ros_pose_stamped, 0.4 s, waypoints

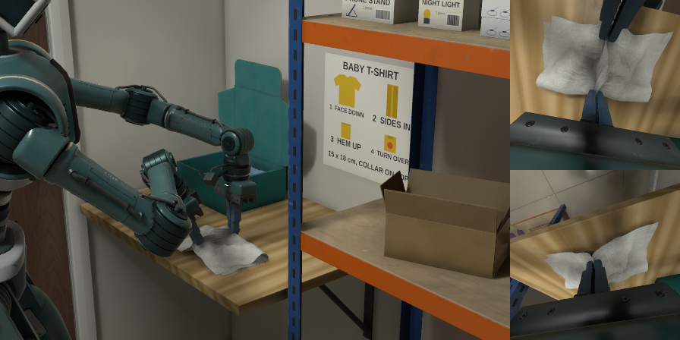R 412 50 51, 39 11 -91, -31 95 -2, 3. L 508 87 53, -8 -5 -100, -33 94 -2, 2. Base. Camera 108 -1558 754, 25 92 -31, 96 -27 -1
right_pose: {position: {x: 0.4119, y: 0.0502, z: 0.0514}, orientation: {x: -0.155, y: 0.966, z: 0.022, w: 0.206}}
right_gripper: {position: 0.0028}
left_pose: {position: {x: 0.5078, y: 0.0869, z: 0.0529}, orientation: {x: 0.166, y: -0.985, z: 0.017, w: 0.042}}
left_gripper: {position: 0.0018}
base: {forward: 0.0000, left: 0.0000, turn_left: 0.000}

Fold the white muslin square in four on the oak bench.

right_pose: {position: {x: 0.4082, y: 0.0496, z: 0.0861}, orientation: {x: -0.204, y: 0.956, z: 0.024, w: 0.209}}
right_gripper: {position: 0.0000}
left_pose: {position: {x: 0.5008, y: 0.0965, z: 0.0882}, orientation: {x: 0.217, y: -0.975, z: 0.028, w: 0.039}}
left_gripper: {position: 0.0016}
base: {forward: -0.0001, left: -0.0001, turn_left: 0.000}
